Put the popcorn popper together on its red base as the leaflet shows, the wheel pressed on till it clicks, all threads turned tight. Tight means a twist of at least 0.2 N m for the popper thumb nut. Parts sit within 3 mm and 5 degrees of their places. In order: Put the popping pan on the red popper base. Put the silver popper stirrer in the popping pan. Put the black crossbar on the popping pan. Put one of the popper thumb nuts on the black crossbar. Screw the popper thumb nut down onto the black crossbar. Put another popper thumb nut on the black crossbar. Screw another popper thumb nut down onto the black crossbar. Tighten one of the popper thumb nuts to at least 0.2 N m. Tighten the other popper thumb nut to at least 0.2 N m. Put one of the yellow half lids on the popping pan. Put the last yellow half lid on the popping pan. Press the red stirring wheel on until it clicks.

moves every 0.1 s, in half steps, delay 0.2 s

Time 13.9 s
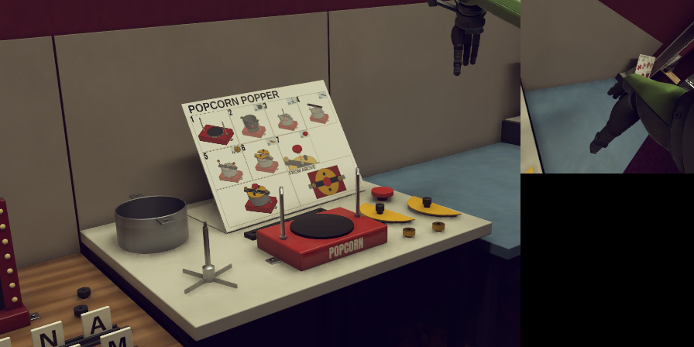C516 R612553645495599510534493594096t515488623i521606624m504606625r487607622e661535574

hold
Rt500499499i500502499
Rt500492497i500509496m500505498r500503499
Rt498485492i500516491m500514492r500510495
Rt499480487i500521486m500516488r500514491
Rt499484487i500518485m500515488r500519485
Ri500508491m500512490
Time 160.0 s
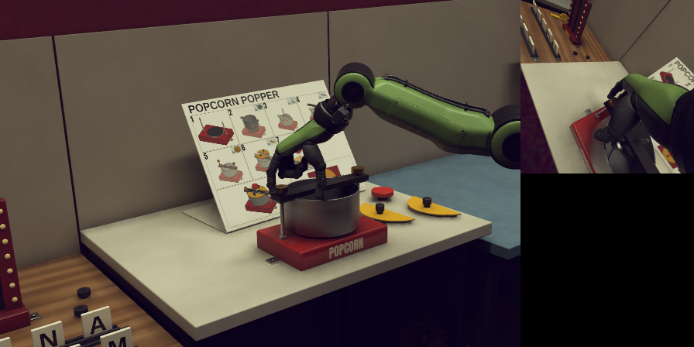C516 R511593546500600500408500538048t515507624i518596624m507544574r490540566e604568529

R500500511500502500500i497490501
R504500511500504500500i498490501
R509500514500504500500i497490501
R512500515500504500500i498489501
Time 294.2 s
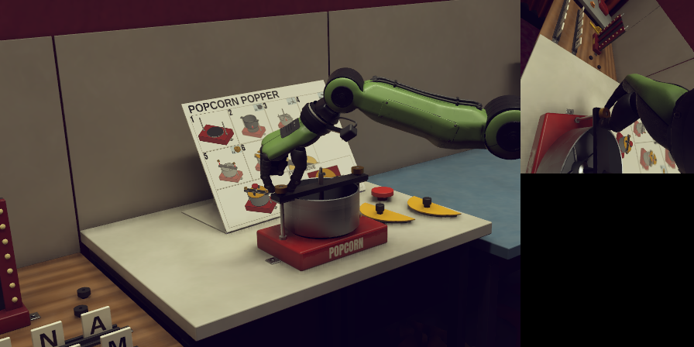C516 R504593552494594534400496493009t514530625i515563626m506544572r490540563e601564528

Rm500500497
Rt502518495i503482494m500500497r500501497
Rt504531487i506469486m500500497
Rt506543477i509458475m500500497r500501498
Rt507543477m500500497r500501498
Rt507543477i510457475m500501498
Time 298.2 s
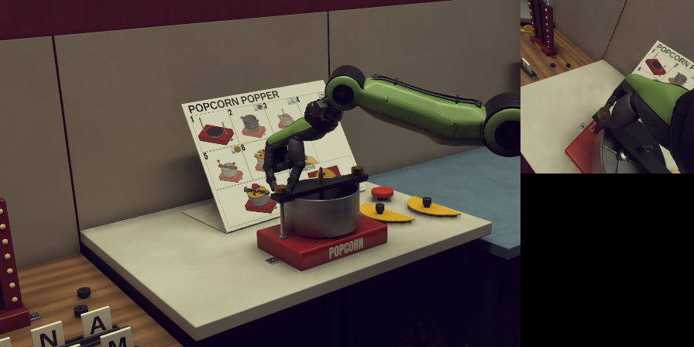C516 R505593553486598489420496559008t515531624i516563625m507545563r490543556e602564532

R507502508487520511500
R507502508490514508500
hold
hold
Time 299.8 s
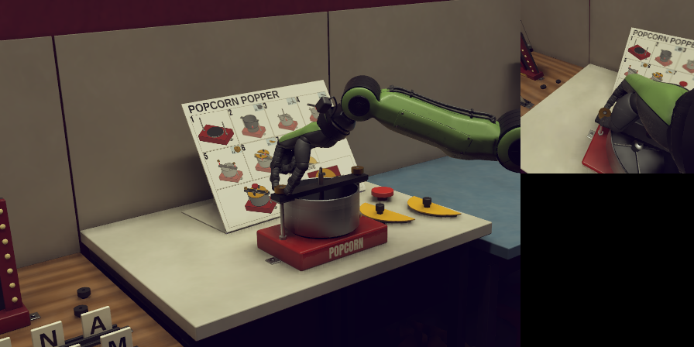C516 R505593552464591477438496578010t513530624i516564626m507545563r490543556e608571533

R500502500500500500500t501497500i500504500
Rt501490500i499509500m500499505r500498504
Rt501492500i499506500m500499506r500499505
Rt501495500m500500506r500499505
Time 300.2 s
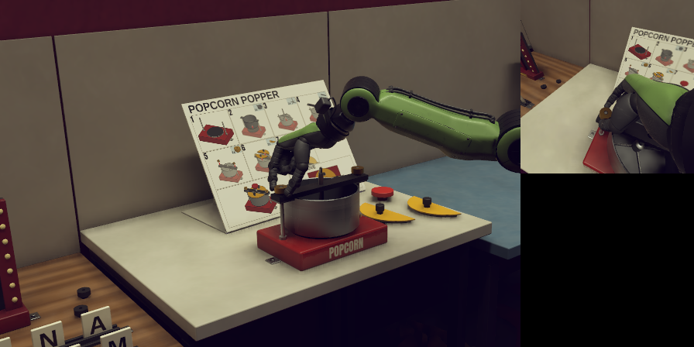C516 R504593552464590477438496578018t514525624i516570626m507544564r490543557e608571533

R500498500m500500506r500499505
R499498498504494494500m500500505r500499505
R499496496507490491500t500501500r500499504
R496496495512484487500
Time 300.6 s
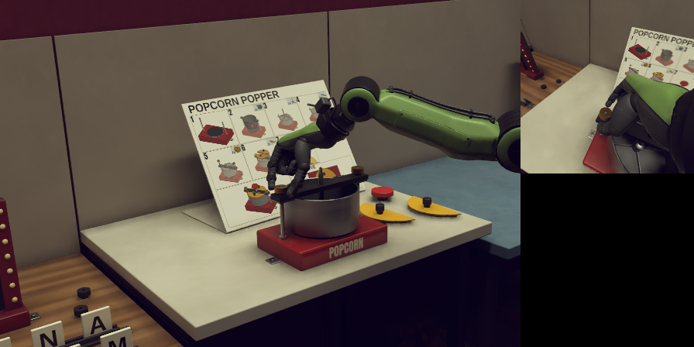C516 R505593552466591477437496577024t515520624i515573626m507544572r490541564e608571533

R497496497513480484500m499500501
R497498497515476484500
R497498497518476485500m500500501
R497498497518474485500
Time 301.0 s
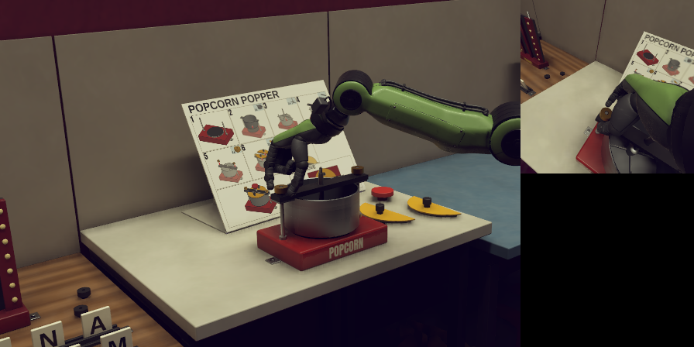C516 R504593552477595482428496570023t515520624i515573626m506544574r490540566e605568532

R497498497517474487500
R497500497517474489500
R497500499517474489500
R499498498517474489500
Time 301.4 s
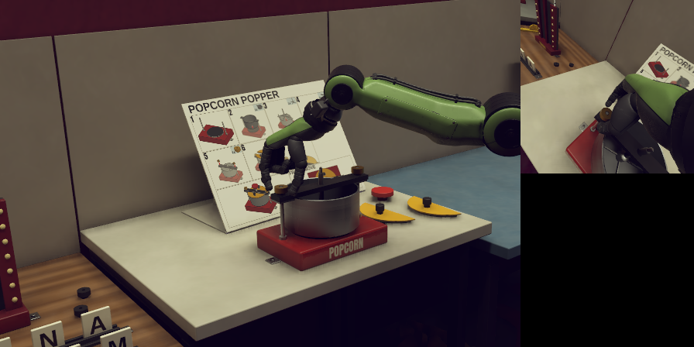C516 R504593551489599491416496554023t515520624i515573626m506544574r490540566e602563531

R499498496518472491500
R499500496519472493500
R499500496519472493500
R500500496519472495500
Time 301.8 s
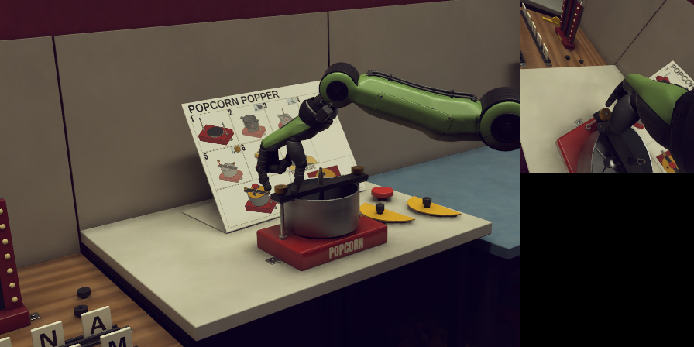C516 R504593552497600505406495534023t515520624i515573626m506544574r490540566e600560530

R500500496519474495500
R500502496520474497500
R500500496520474497500
R500502496521474499500
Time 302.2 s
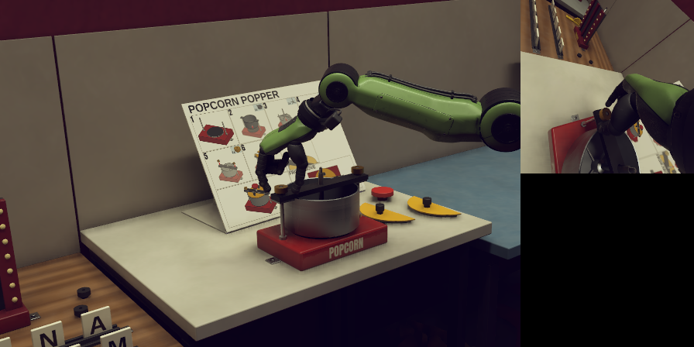C516 R504593551498598518401495514023t515520624i515574626m506544574r490540566e600561529

R500500496519476499500
R501500497517480500500
R501500497513486500500
R501502497506492500500
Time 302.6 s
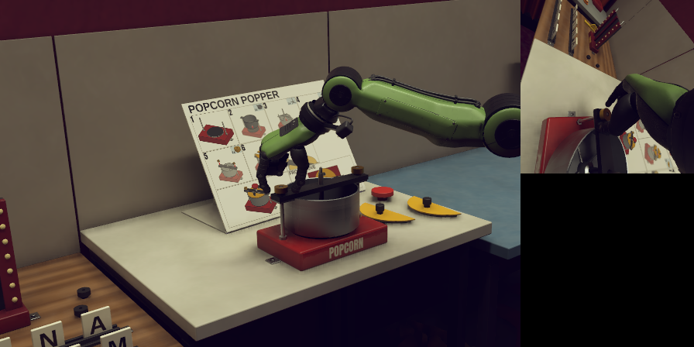C516 R504593551495595530400495498023t515520624i515574626m506544574r490540566e601563528

hold
hold
Rt500504500i500495500
Rt500505500i500494500
Ri500494500
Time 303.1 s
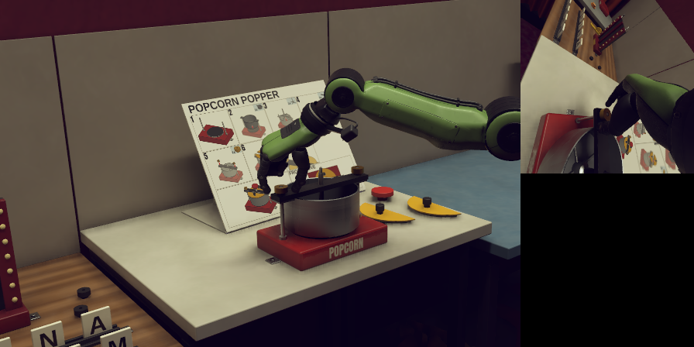C516 R504593551493594534400496492023t515521624i515573626m506544574r490540566e601564528

Rt500504500i500494500
Rt500504500i500494500
Rt500504500i500494500
Rt500504500i500498499
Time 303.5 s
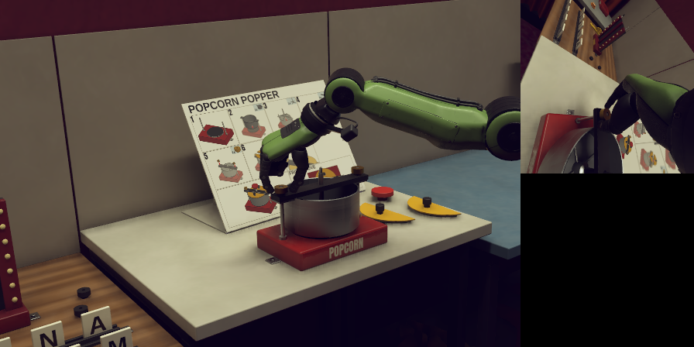C516 R504593551493594534400496493014t515526624i516566626m506544574r490540566e601564528

Rt500501500i500496499
Rt500505499i501491498m500500499r500500499
Rt501510497i502486496m500500497r500500497
Rt501513496i502484495
Rm500500497r500500497
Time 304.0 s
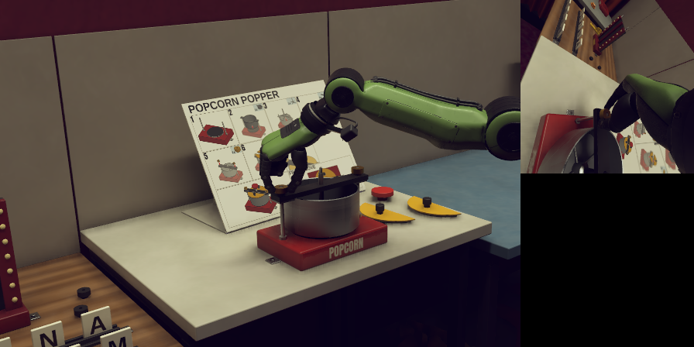C516 R504593551493594534400496493010t515529624i515563626m507544573r490540565e601564528

Rm500500497r500500497
Rm500500497
Rm500500497r500501497
Rt501516495i503481493m500500497
Rt503529488i506469485m500500497r500501498
Rt505541479i509458475m500500497r500501498
Rt506542479m500500497r500501498
Ri509458474r500501498
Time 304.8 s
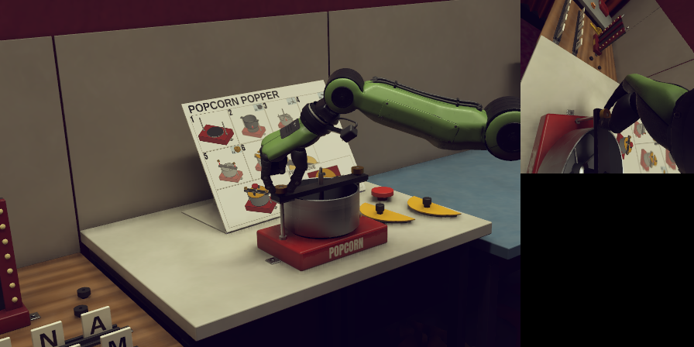C516 R504593551493594534400496493008t515530624i516562625m507544566r490542558e601564528

Ri509457474m500501498
hold
R500498500498502501500
R499500503494508500500
R500500504487516499500
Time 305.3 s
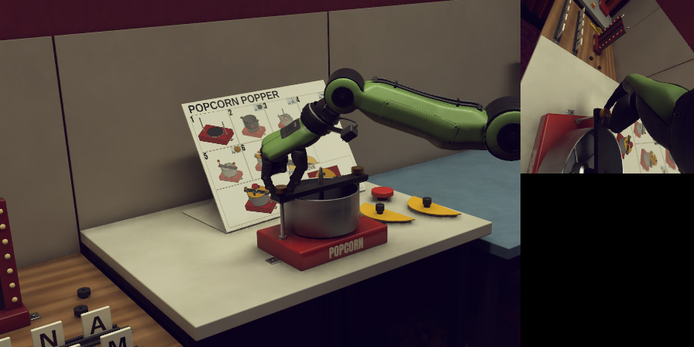C516 R504593551493594533400495493008t515530624i516562625m507545563r490543556e601564528

R498500505483520500500
R498500505483522500500
R500500504482522503500
R500500506484522502500
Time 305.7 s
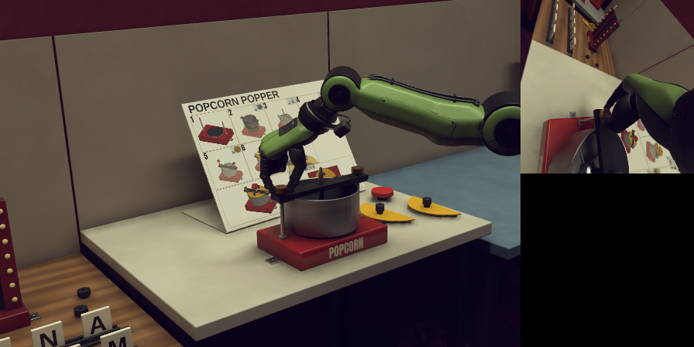C516 R504593551497597524400496506008t513530624i516562625m507545563r490543556e600562529

R500500504490514502500t510542478
R500500504496506500500
hold
R502500506
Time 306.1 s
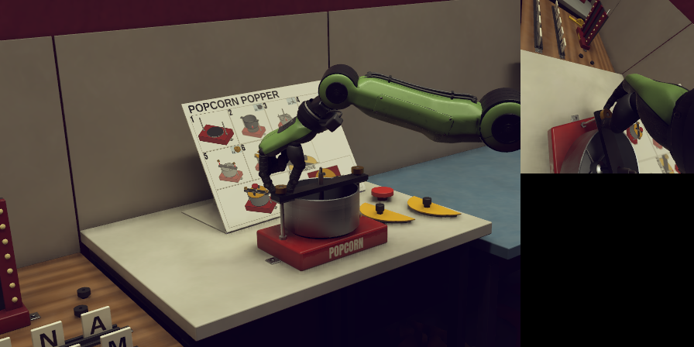C516 R504593551498599516402495517008t511530624i516562625m507545563r490543556e599561529

Rt512542477i508459475
hold
R501500504500502500500
R502500506494510502500t513542477
R501500508486520503500
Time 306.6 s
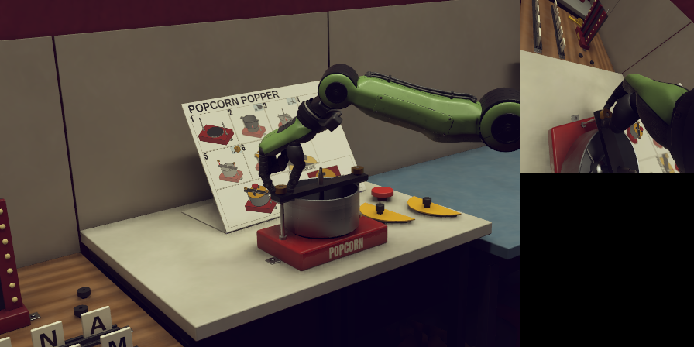C516 R504593551498599516402496517008t511530624i516562625m507545563r490543556e599561529

R502500510484524504500
R504500509482524504500
R504500509483526506500t516542477i508459476
R504500509485524506500
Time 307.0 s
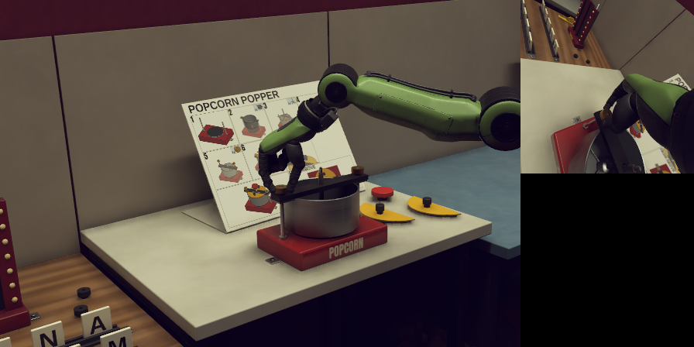C516 R504593551497600507405495530008t509530623i517561625m507545563r490543556e599560530

R504500509491516504500
hold
Rt518543477
hold
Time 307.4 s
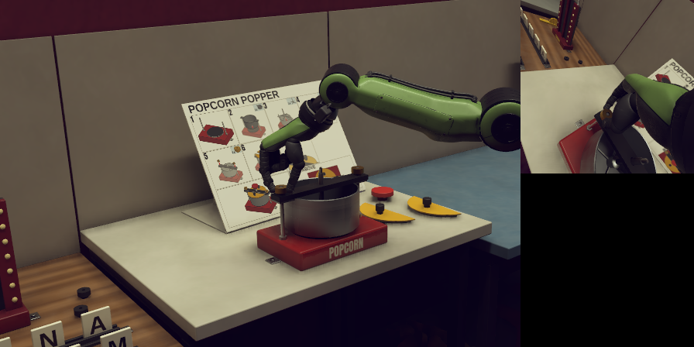C516 R504593551494600499409495542008t509530623i517561625m507545563r490543556e600561530

R505500507498504501500
R507500512493514503500t519543476
R508500516488522507500
R508502516485526510500
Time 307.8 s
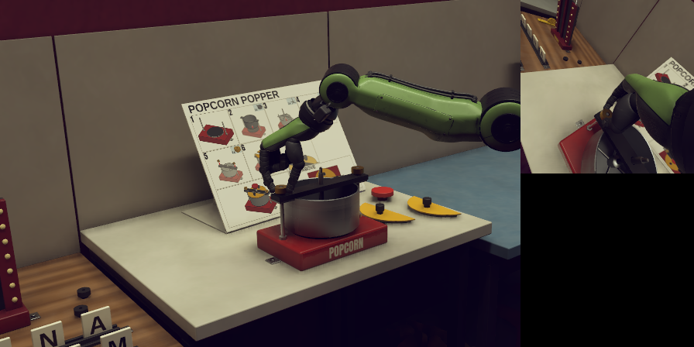C516 R504593551494600498410495544008t509530623i517562625m507545563r490543556e600561531

R509502514485526510500
R507500512489518506500
hold
R506500511
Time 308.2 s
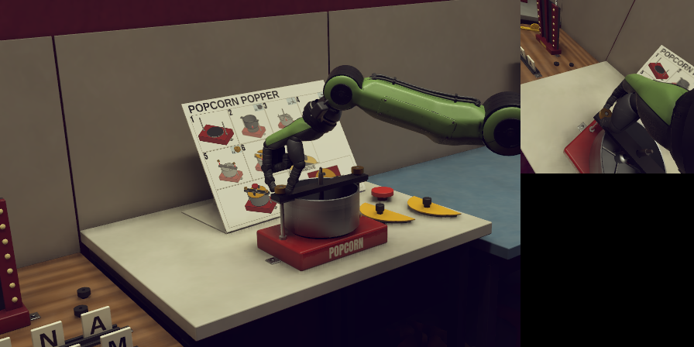C516 R504593552487599490418495557009t513530624i517562625m507545563r490543556e602563531

hold
R506500511500504500500
R509502514493512505500t517543476i509459476
R513502517488520509500
R515502516485524512500
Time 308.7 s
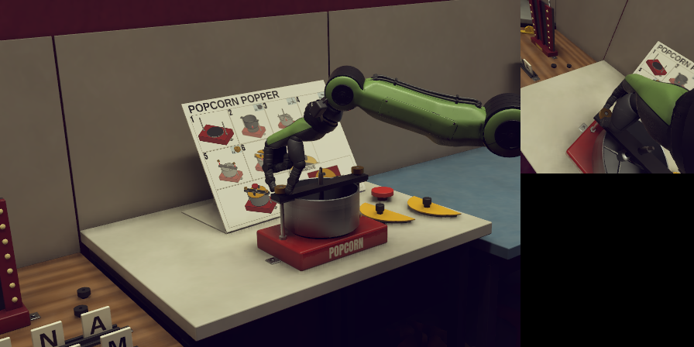C516 R504593552485598488420496560009t513530624i517562626m507545563r490543556e603564532

R513502512487522511500
R511502511490516508500
R498496501496506506500t505542477i509463479
Rt496538479i507470480
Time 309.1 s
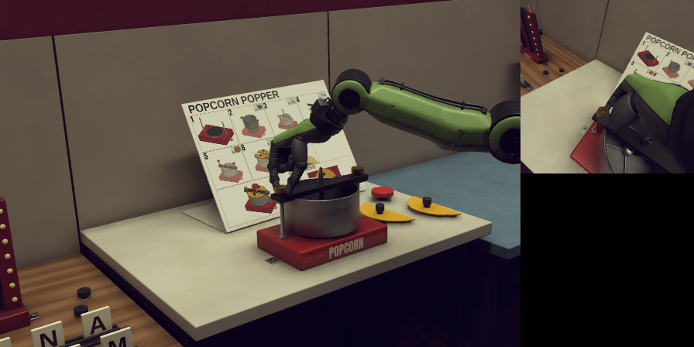C516 R506593554478596483429496570007t523530624i516559625m507545563r490543556e605568533

R482494498t496537480i504481487
Rt497534482i504481487
R490496508499504503500t497524490i502492495m500499503r500499502
R497496514499506503500t493501499i498516504m500498507r500498506
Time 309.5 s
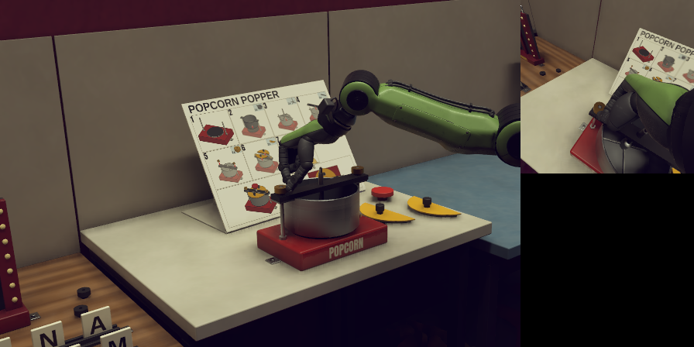C516 R508594554476595482431496572000t524538621i519540618m507545563r490543556e607569533

R497496514t491482503i496533507m499500508r500498508
R496496512t490480503i496535507m499500506r500498507
R495498508t494484502i496538507m500500502r500500504
R492504507500500500500t498494500i497533504m500500502r500500502
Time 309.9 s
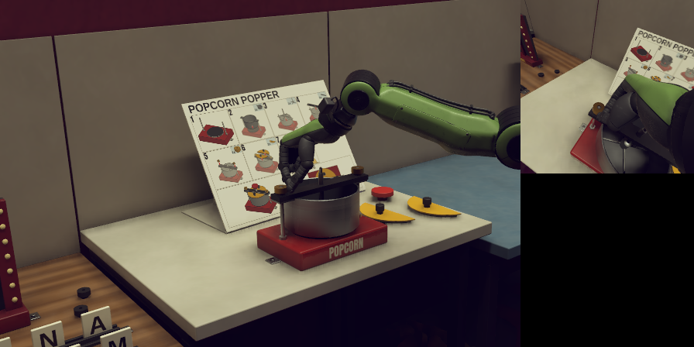C516 R509593554475595482433496574000t520535623i519544618m507544569r490541562e608570534

Ri500505500m500500502
Ri500495500m500500503
Ri500492500
hold
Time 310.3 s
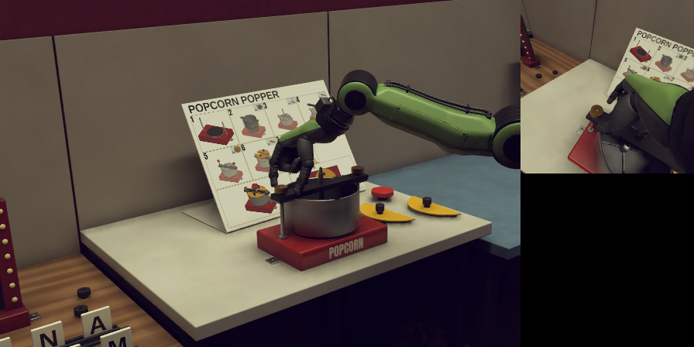C516 R507593556474595482433496574029t514519625i515582625m506544573r490540566e607570534

hold
R499500498
hold
R501498497
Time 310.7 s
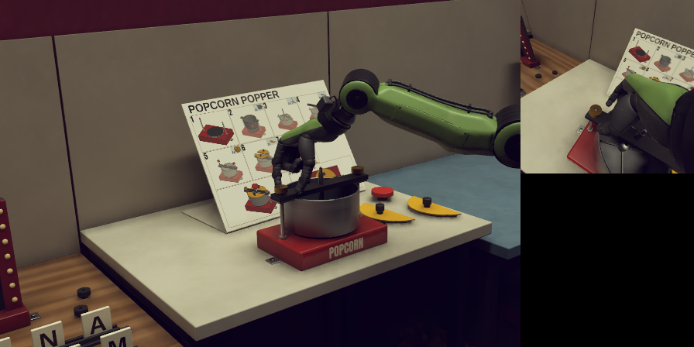C516 R508593556474595482433496574025t514519624i515575625m506544574r490540566e608570534

R499500498
hold
hold
R497500497503494497500
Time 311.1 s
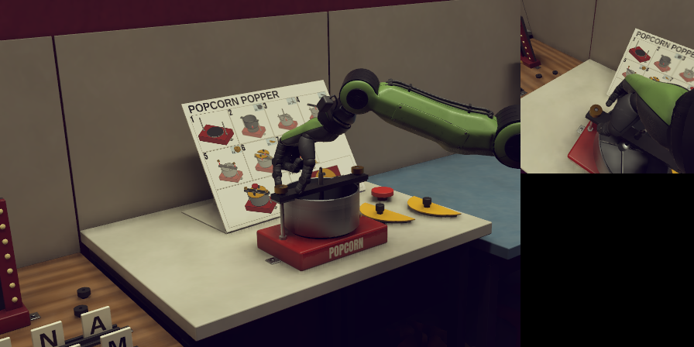C516 R508593556474595482433496574025t514519624i515575625m506544574r490540566e608570534

R494498496508488493500
R490498495511482489500
R489500493512478487500
R488498492515476488500
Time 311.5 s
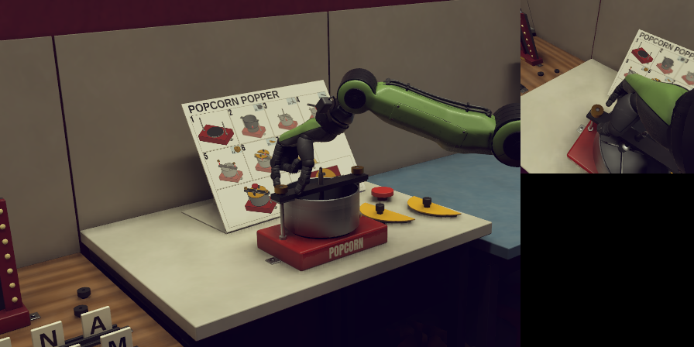C516 R507593555477596484430496571025t514519624i515575625m506544574r490540566e606568534

R490498491517474487500
R492498490517472489500
R492500490515472490500
R493500492516474492500
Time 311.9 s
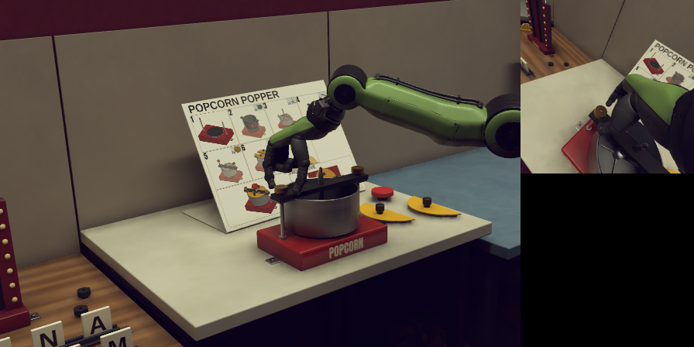C516 R506593554488599491418496558025t514519624i515575625m506544574r490540566e602564532

R493498494516474492500
R496498495519472493500
R498500494519472493500
R500502496519474493500
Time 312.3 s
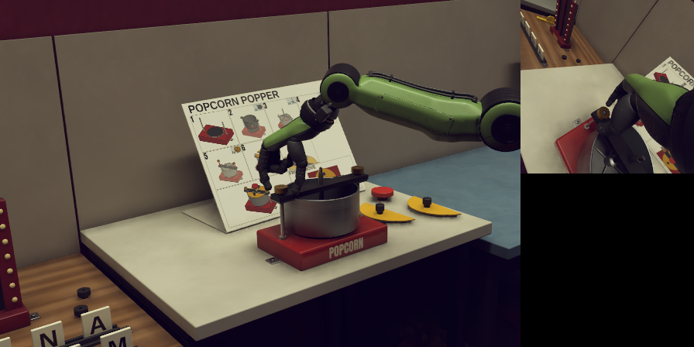C516 R504593553496600503407496537025t514519624i515575625m506544574r490540566e600560531

R499500496518474496500
R499500496518476497500
R500500496518476497500
R500500496516480496500
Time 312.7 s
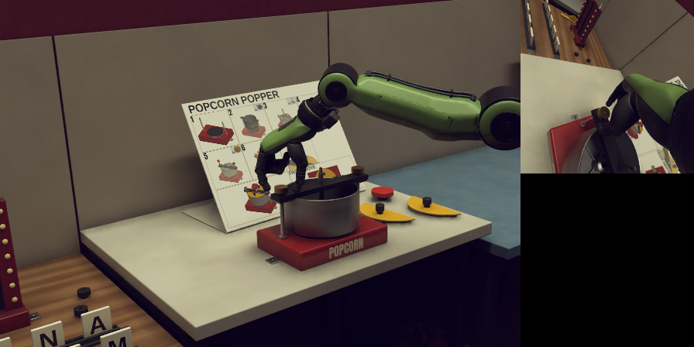C516 R504593553498599516402495518025t514519624i515575625m506544574r490540566e600561530

R499500498512486498500
R499500498506492500500
hold
hold
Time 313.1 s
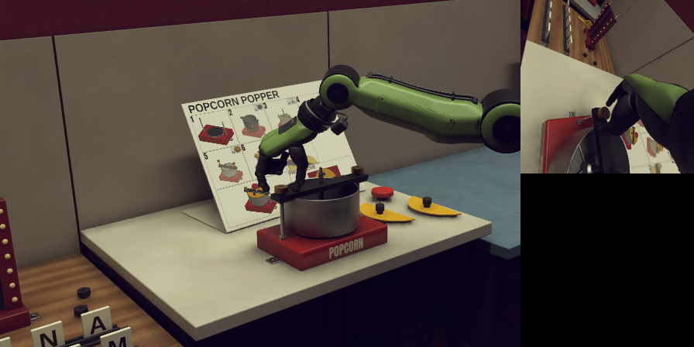C516 R504593553497597526400496505025t514519624i515575625m506544574r490540566e600562529

hold
Rt505500500
Rt507499500
hold
Rt501500500
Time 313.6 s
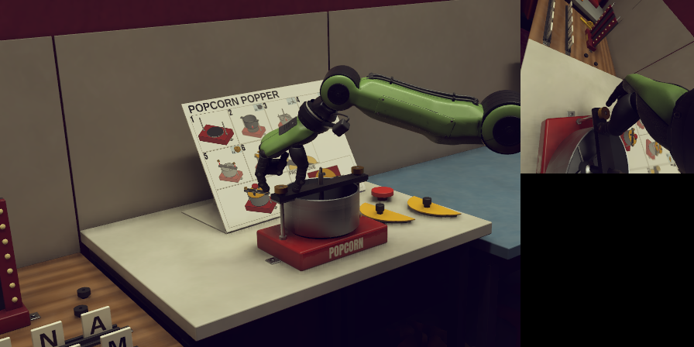C516 R504593552497597526400496504026t519519625i515575625m506544574r490540566e600562529

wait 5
R501500502
R501500504
hold
hold
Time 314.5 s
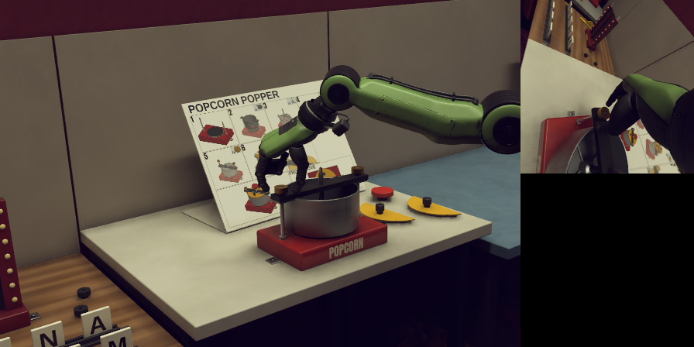C516 R504593553497596526400496504026t520519624i515575625m506544574r490540566e600562529

Rt501500500
hold
Rt505499500i505495500
Rt507502500i506491501
Rt506517500i505491501
Rt502517500i502490500
Rt497513500i501491499
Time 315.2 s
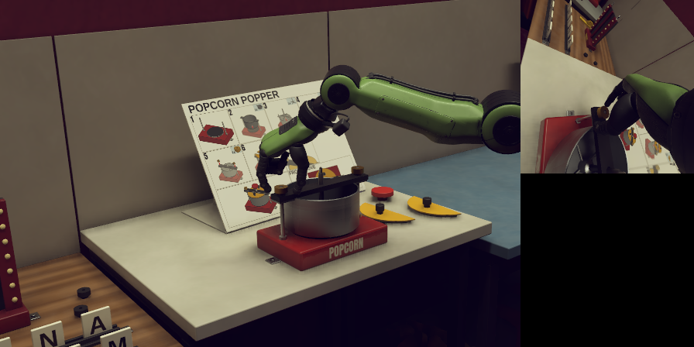C516 R504593553497596526400496504024t524518625i519570626m506544575r490540566e600562529

Rt492510499i500487498
Rt489509498i500486497
Rt487510498
R500502506t487512497i499489497
